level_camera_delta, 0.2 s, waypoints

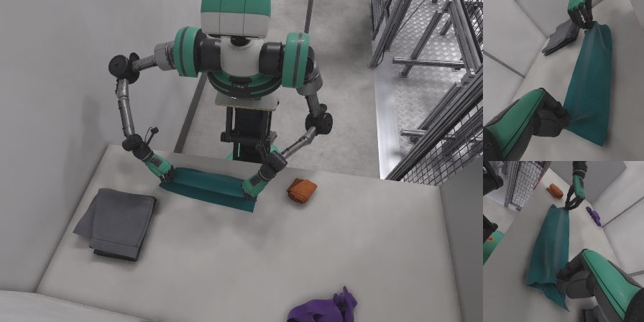R -400 1046 538, 1 100 -3, 86 -2 -52, 0, tips 15 39 125, 22 55 127, 4 51 126, -13 47 122, -28 49 109. L -41 1052 442, -1 100 -3, 89 3 45, 0, tips 14 -45 123, 22 -51 126, 2 -50 127, -13 -47 122, -28 -49 110. Base. Camera 1950, -7 87 49, 100 8 0

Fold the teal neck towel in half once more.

R495500501500500501500t501504499i499491497m500498499r500501500l500500500 L501500499500500500500t506466479i496523488m503514492r500500500l500500500 B500500500
